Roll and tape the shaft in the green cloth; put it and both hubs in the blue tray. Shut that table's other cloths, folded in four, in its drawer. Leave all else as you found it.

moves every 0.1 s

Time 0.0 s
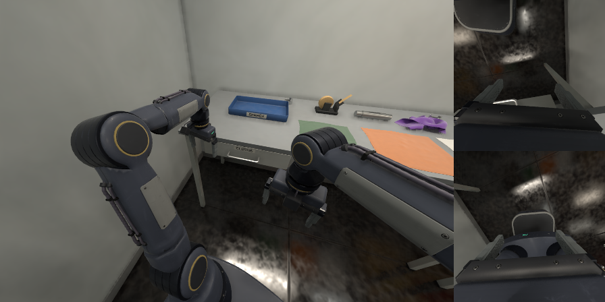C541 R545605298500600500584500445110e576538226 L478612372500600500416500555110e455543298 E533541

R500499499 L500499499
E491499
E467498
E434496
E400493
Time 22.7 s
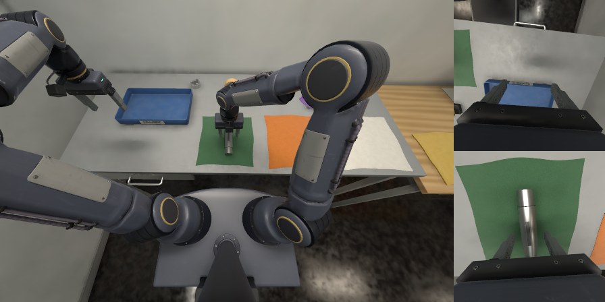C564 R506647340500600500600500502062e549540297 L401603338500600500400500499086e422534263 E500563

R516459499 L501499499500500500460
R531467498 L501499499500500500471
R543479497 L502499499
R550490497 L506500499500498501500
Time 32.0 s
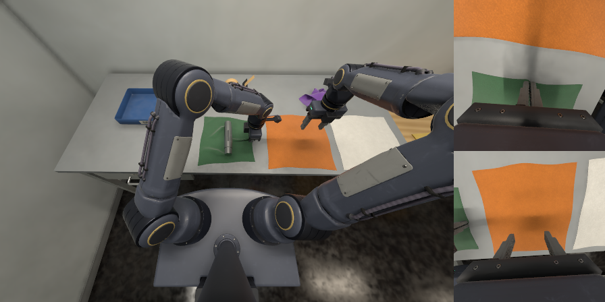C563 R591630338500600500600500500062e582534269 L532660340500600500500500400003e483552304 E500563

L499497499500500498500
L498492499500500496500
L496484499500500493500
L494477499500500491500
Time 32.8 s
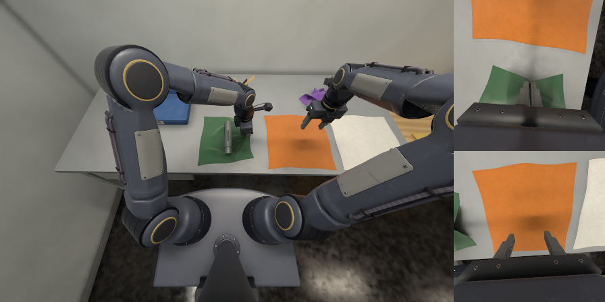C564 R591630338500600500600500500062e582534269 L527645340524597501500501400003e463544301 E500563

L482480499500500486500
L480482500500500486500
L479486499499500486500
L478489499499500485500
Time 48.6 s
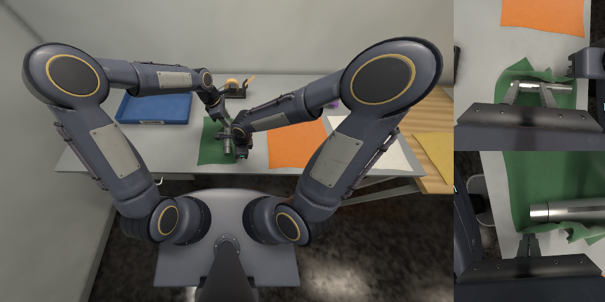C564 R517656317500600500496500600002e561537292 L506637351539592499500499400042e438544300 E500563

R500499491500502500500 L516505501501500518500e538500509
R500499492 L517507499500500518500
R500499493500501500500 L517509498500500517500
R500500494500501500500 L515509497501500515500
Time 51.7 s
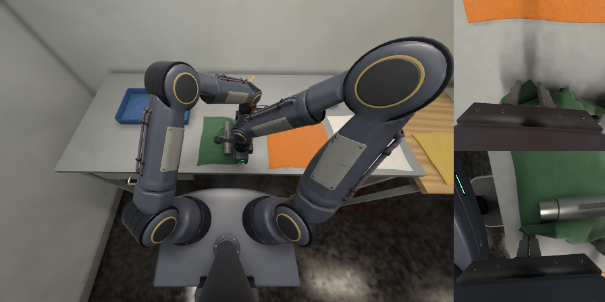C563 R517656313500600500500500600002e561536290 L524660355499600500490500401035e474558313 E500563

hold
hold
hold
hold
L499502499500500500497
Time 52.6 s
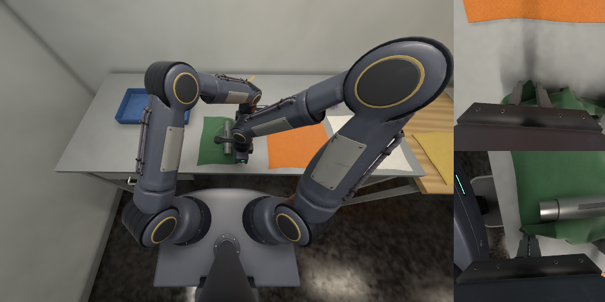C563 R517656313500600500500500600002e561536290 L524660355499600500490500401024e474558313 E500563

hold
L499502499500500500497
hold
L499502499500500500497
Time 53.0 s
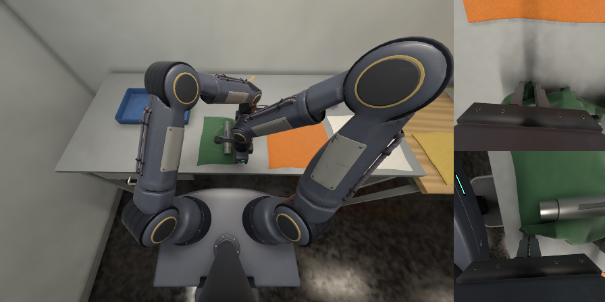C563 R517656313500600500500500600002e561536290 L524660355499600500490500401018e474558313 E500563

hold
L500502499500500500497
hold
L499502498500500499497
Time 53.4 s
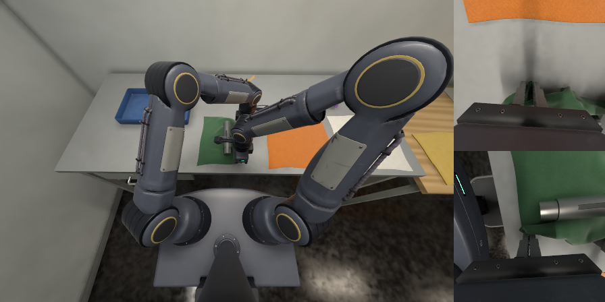C564 R517656313500600500500500600002e561536290 L524660355499600500490500401013e475558313 E500563

hold
L499502499500500500497
hold
L499502499500500500497
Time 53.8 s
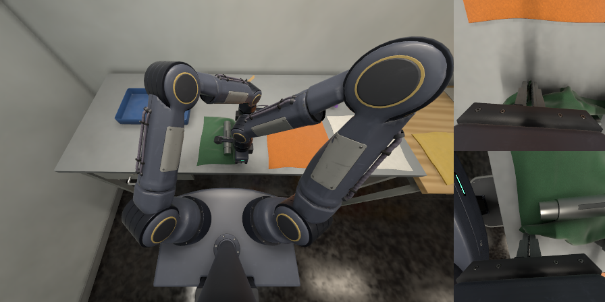C563 R517656313500600500500500600002e561536290 L524660355500600501490501401003e474558313 E500563

hold
L499502498499500500497
hold
hold
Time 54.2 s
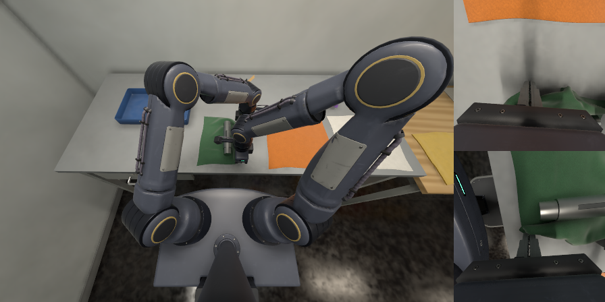C564 R517656313500600500500500600002e561536290 L524660355500600500490500401002e474558313 E500563

L499502499500500500508
hold
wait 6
L499502498500500500490
hold
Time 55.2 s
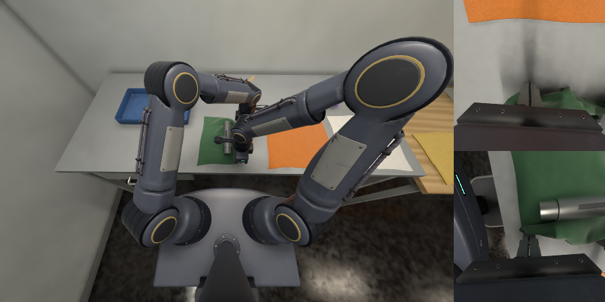C564 R517656313500600500500500600002e561536290 L524660355500600500490500401002e474558313 E500563

hold
hold
hold
R502499498 L500499502
R505497497 L501497505500498500500
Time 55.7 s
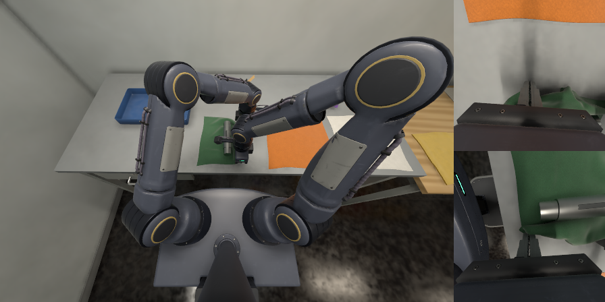C564 R517656313500600500500500600002e561536290 L524660355500600500490500401002e474558313 E500563

R509494496 L502491511500496500500
R512491495 L503486514500494500500
R510489495500500498500 L501484516500494499500
R505486496500500495500 L498483515500495498500
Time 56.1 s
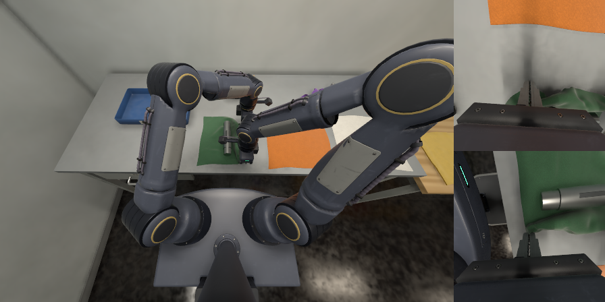C564 R521652311500600500500500600002e565534285 L525655361500600500497500400002e475559313 E500563

R499485497500500492500 L494482514500497495500
R496484497500500490500 L493481511500499491500e476496503
R493483498500500489500 L490480510500500489500e470494503
R492482498500500489500 L489480508500500489500e470494501
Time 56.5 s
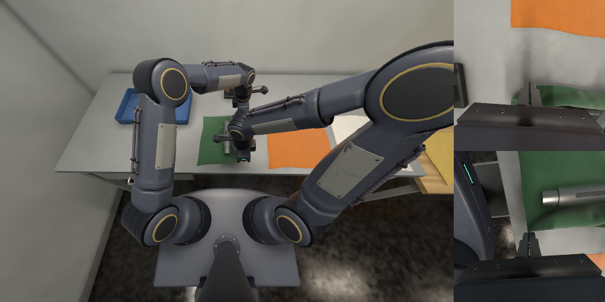C564 R520646310513599500500500600002e562533283 L522648366511599500500500400002e466557314 E500563

R492485499500500490500 L490481507500500490500
R494488499500500492500 L491483506500500491500
R496492499500500495500 L493487505500500493500
R498495498500500497500 L495491503500500495500
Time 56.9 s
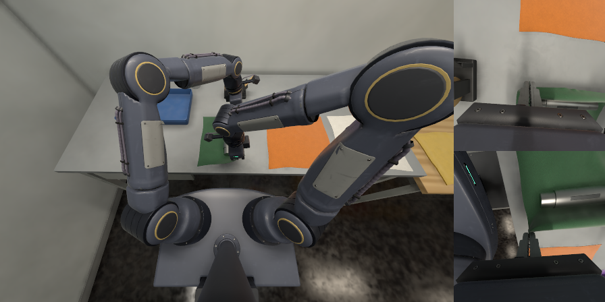C564 R518640311525597500500500600002e557533284 L518641369524597500500500400002e457555314 E500563

R499497498
L499498501
hold
hold
hold
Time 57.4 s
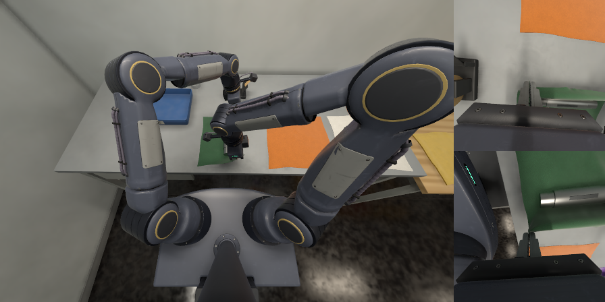C564 R518640311526597501500499600002e556533284 L518640369526597499500499400002e456555314 E500563

R497497498499500499500 L497496500501500499500
R493494498499500497500 L494493499501500497500
R488492499499500495500 L488491499501499495500
R484491499500500494500 L483491499501500494500
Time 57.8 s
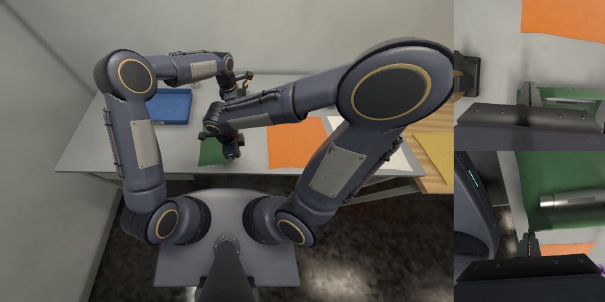C564 R514637311531595500500500600002e553533285 L514637369531595500500500400002e452553312 E500563

R481493499500500494500 L480493500500500494500
R480497498500500494500 L480496500500500494500
R479500498500500493500 L480500499500500493500
R479502499500500493500 L479502499501500493500
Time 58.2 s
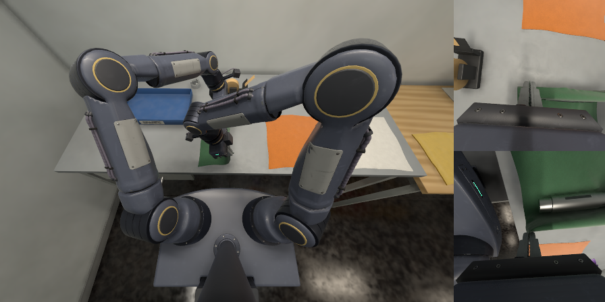C564 R506636311540592501500499600002e543536288 L506636369540592500500500400002e442552310 E500563

R479505499499500493500 L479505500500500493500
R482508499499500493500 L481507500500500493500
R484511499500500493500 L484510500500500492500
R485513498500500492500 L485512499500500492500
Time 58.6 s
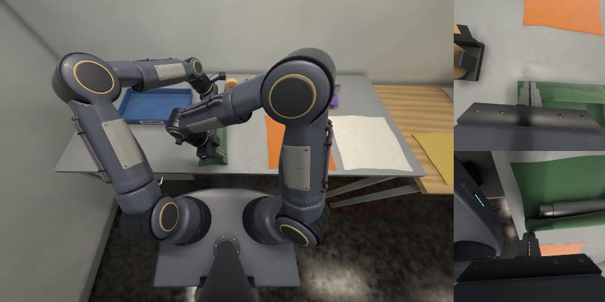C564 R498640311549587500500500600002e531541292 L498640369549587500500500400002e433554309 E500563

R487514498500500491500 L487514499500500492500
R489516499500500491500 L489516499500500491500
R492518499500500491500 L492517500501500490500
R496519499500500490500 L495518500501500489500e475524507
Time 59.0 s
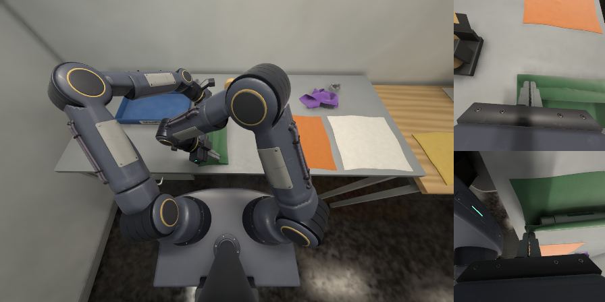C564 R494647311561579500500500600002e518549295 L494647369561580500500500400002e424560311 E500563

R500518499500500489500 L500517500500500489500e477527508
R503517499500500489500 L503517500500500489500
R508515499500500493500 L508515499500500493500
R511514498 L511513499
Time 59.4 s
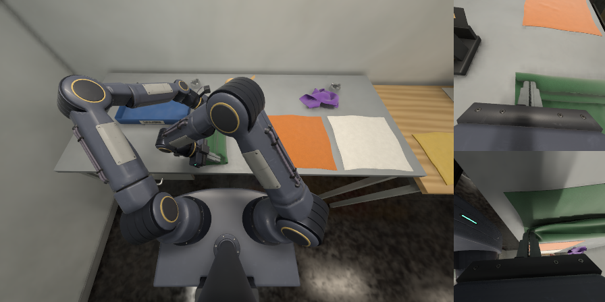C564 R495653311571571500500499600002e509557296 L496654369570571500500499400002e417570314 E500563

R510512498 L510510499501500499500
R507509498499500500500 L506508500
R504505498 L502504500
L501501500
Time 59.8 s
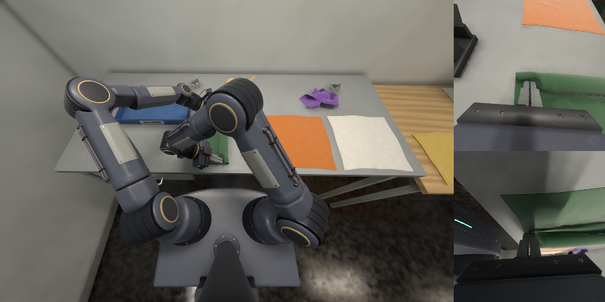C564 R497657311571570500500500600002e508558298 L497656369571571500500500400002e417573316 E500563

hold
hold
hold
hold
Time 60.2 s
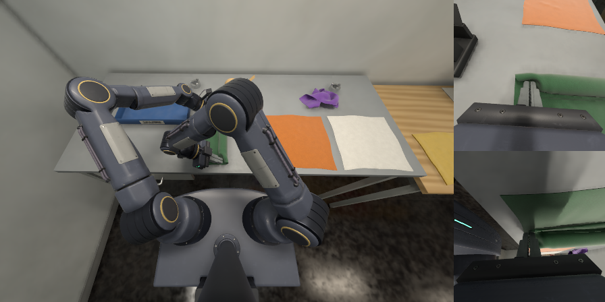C564 R497657311571570500500500600002e508558298 L497656369571571500500500400002e417573316 E500563

hold
hold
R501500499500500500514 L501500500500500500514
hold
hold
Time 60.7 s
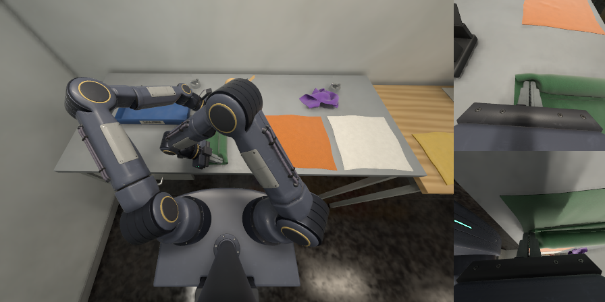C564 R497657311571570501500499600002e507558298 L497657369571570500500500400002e417573316 E500563

hold
hold
hold
R501499499
hold
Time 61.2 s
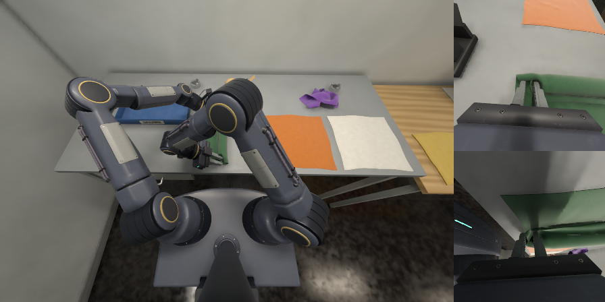C564 R497657311571570500500500600016e508558298 L497657369571570500500500400016e417573316 E500563

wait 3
R502500499
R503500499 L502499499
hold
hold
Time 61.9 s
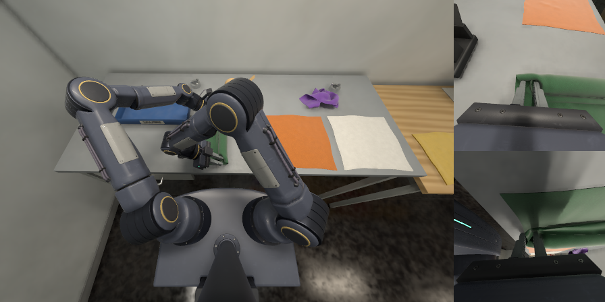C564 R498657311571570500500500600016e508558298 L498657369571570500500500400016e417573316 E500563

hold
R498496499 L500498499
R494492499 L499497499
R489488499 L497496499
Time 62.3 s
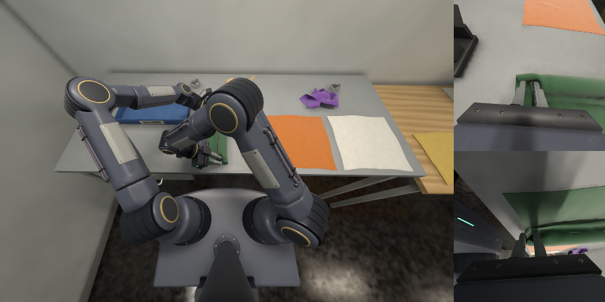C564 R496655311571570500500500600016e508558297 L497656369571570500500500400016e417572316 E500563

R486485500 L496495499
R486482502 L494493499
R489483504500501501500 L494491499
R494488504501505503500 L493491499
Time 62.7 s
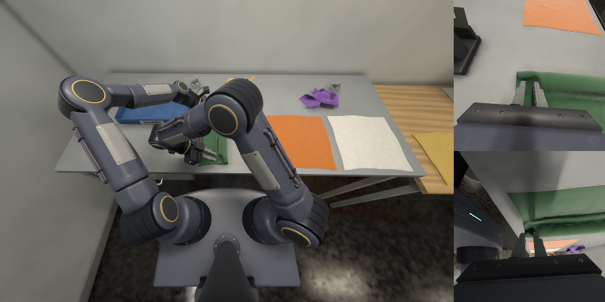C564 R490648312570571499501500600016e507557296 L494653369571570500500500400016e416571314 E500563

R499494503503509505500 L494491499
R502497504504513506500 L493492498
R502497504504515508500 L493491498
R503497506504516508500 L493492498
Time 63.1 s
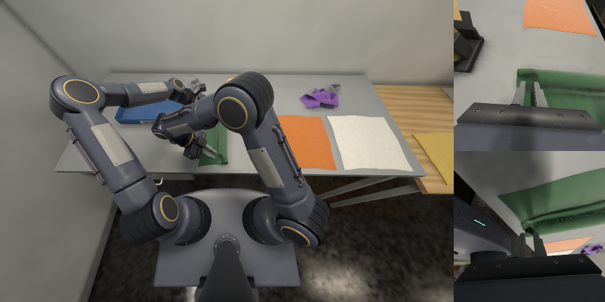C564 R490647314562578491520496598016e512554297 L491650369571571500500500400016e414569312 E500563

R504497506504515508500 L493492497
R505498507504516508500 L493492496
R506497508505516509500 L493492495
R506497508505516509500 L493492494500500499500
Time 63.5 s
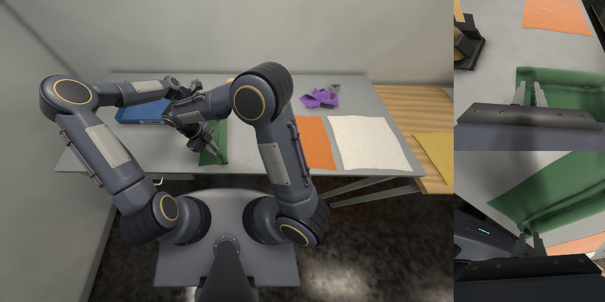C564 R492646317549586483543493590016e519551299 L488647368571570500500500400016e412566309 E500563

R506497509504516508500 L492491493500500497500
R506498509504515508500 L492490490500500496500
R505498509504515508500 L490490488500500495500
R506497509505516509500 L489488485500500495500
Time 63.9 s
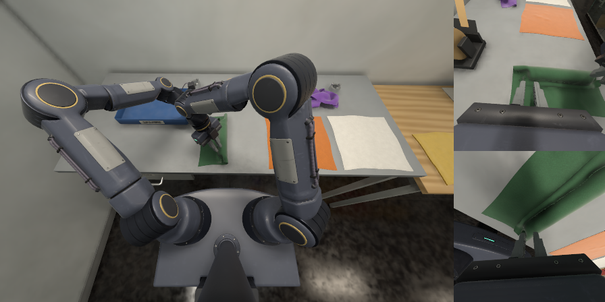C564 R494645322534591478563495578016e528547299 L483643364575566500500500400016e408565305 E500563

R505497509505516508500 L489489483500500495500
R506497509505516508500 L488488482500500494500
R505498509504516509500 L488489482500500494500e482500482
R505497510504516509500 L488488482500500494500
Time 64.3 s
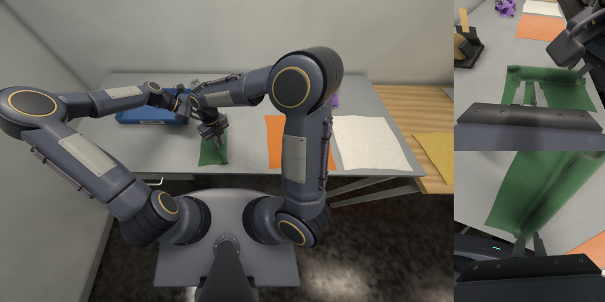C564 R496644326517596478580499560016e536544299 L478639356580560501500500400016e401564297 E500563

R506497511504516508500 L488488481500500494500
R506497509504515508500 L488488482500500494500
R505497510505516508500 L488488482500500494500
R505496510505516509500 L488489482500501494500
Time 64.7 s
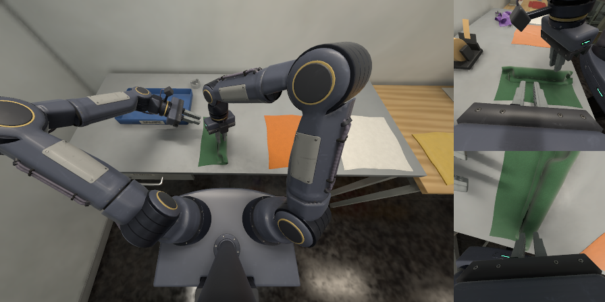C564 R498643331502598483591506541016e543541297 L473634349585552501501501400016e396562289 E500563

R506496511505516509500 L488489482500501494500
R506496511504516509500 L490490484500500495500
R506497511504516508500 L491490486499500496500
R506496511504516508500 L492492488499500496500
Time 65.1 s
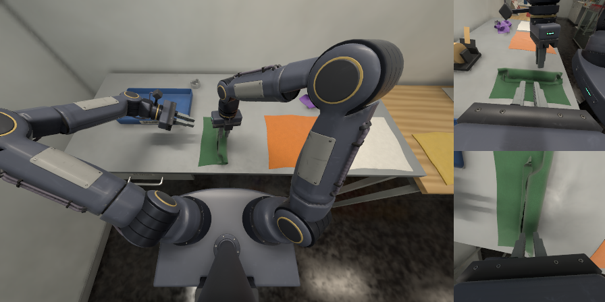C564 R500642335486599490597515520016e550539295 L468630343589546500500500400016e393561282 E500563

R506496511504515508500 L493493489500501496500
R505496510504513507500 L495494491
R504497507504511506500 L497495493500500498500
R504498505503508504500 L498497495
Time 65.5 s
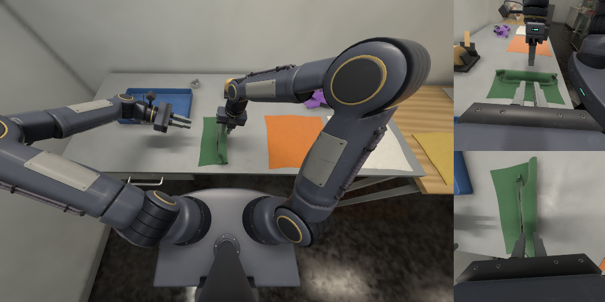C564 R502641340476597499597524503016e555537292 L466628340590543500500500400016e392560278 E500563

R503499503501505503500 L499498497500500499500
hold
L500499499
hold
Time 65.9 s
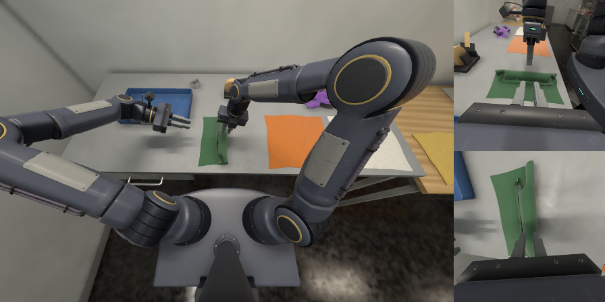C564 R502641340474597500597526500016e556537292 L465628340591542500500500400016e392560277 E500563

hold
hold
R500500499501500499540
R498501499501500497540
R496503499500500494540
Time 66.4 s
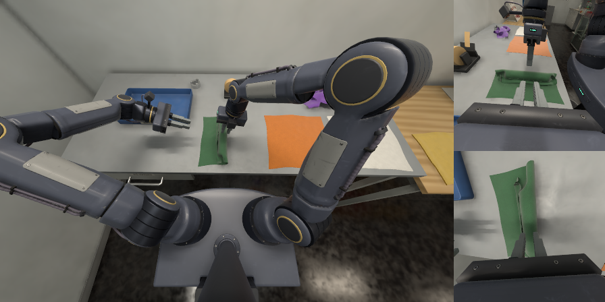C564 R501641340477597500597523500016e555537292 L465628340591542500500500400016e392560277 E500563

R495504499500500491540
R495506500500500490540
R495508499500500490540
R496511499500500493533
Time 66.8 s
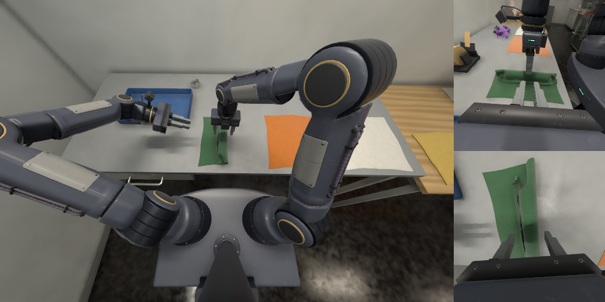C564 R499645340491600500600509500070e546538293 L465628340591542500500500400016e392560277 E500563

R498513499500500496500
R500514499
R500516499
R500516499
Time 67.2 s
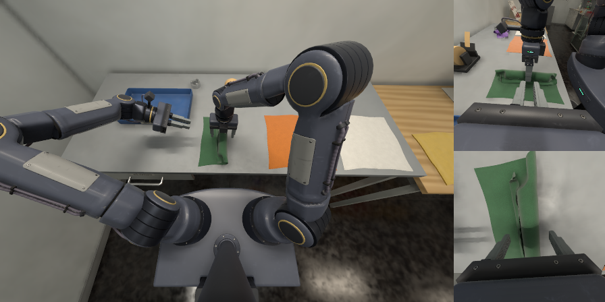C564 R498651340493600500600507500082e542540296 L465628340591542500500500400016e392560277 E500563

R500516499
R501513499
R501510499
hold
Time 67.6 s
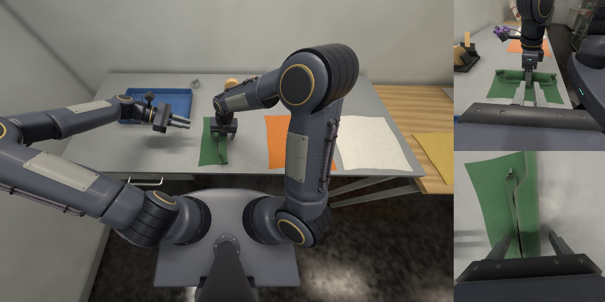C564 R498656340493600500600507500082e540542298 L465628340591542500500500400016e392560277 E500563

R501501499
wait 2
R502499499500500500460
R502499499500500500460
R502499499501500500460
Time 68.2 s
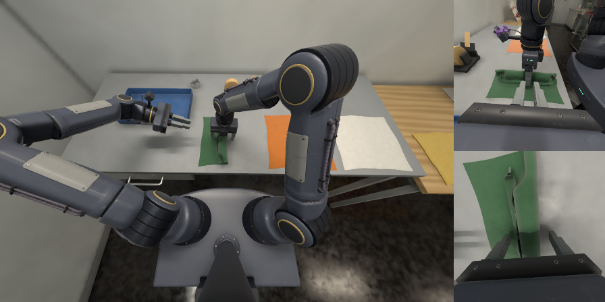C564 R498656340493600500600507500082e540543299 L465628340591542500500500400016e392560277 E500563

hold
R501500499500500500460
R501500499500500500460
R501499499500500500460
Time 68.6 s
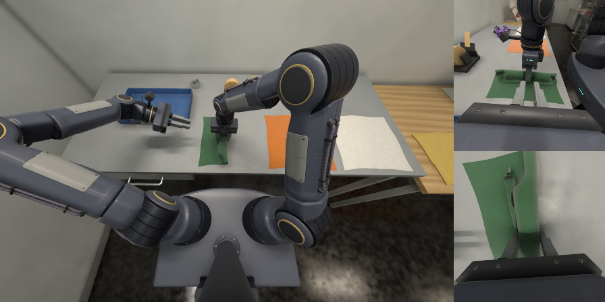C564 R499657340493600500600507500042e539542298 L465628340591542500500500400016e392560277 E500563

R501499499500500500490
R501499500500500500490
R501499499500500500490
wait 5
R505499499
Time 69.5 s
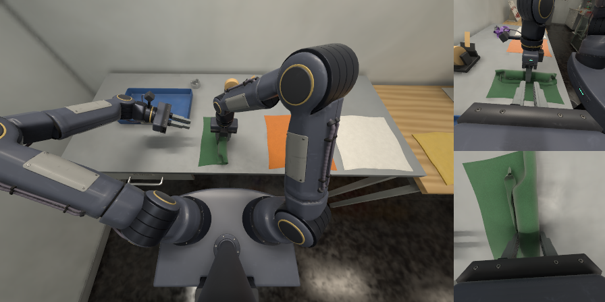C564 R499657340493600500600507500042e539542298 L465628340591542500500500400016e392560277 E500563

R509498499
R514497499500500498500
R517497500500500496500
R521497500500500492500
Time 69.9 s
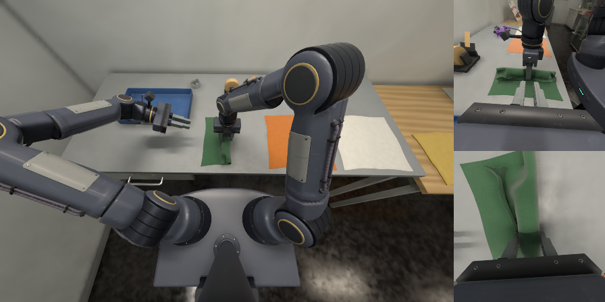C564 R503656340495600500600505500042e541542298 L465628340591542500500500400016e392560277 E500563

R524497499500500489500
R526496499501500486500
R526496499500501486500
R525497499500500486500
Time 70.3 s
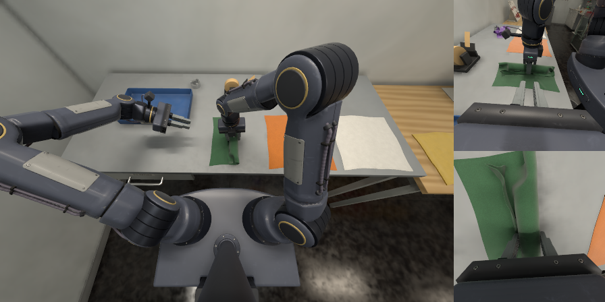C564 R513656340513599500599487500042e537541296 L465628340591542500500500400016e392560277 E500563

R522497500500500488500
R517497499501500492500
R513498499500500496500
R511499499500500498500
